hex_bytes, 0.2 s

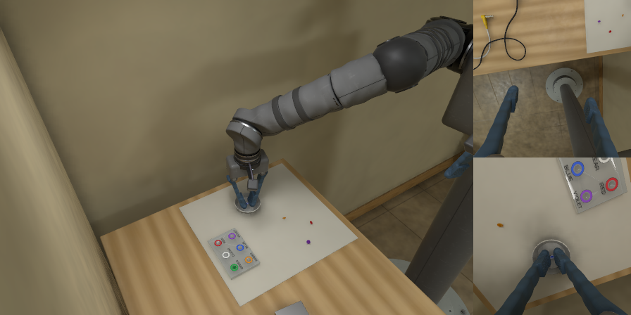R 16 760 673, 0 100 0, -96 0 -28, 7. L 429 506 448, 0 100 0, -21 0 98, 124. Camera 778, -1 66 75, 100 2 0

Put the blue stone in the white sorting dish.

800800800800800800D30800800800800800800000
